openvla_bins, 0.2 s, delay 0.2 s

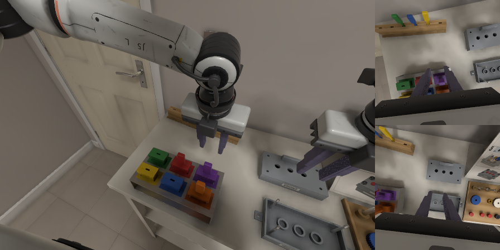R 286 104 347, 8 59 81, 92 27 -29, 34. L 68 57 428, 10 56 82, 90 29 -31, 42. Base. Camera 502, 0 -73 -69

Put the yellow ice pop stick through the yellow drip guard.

128 128 128 128 128 128 68 142 105 159 124 130 130 84 128 128 128
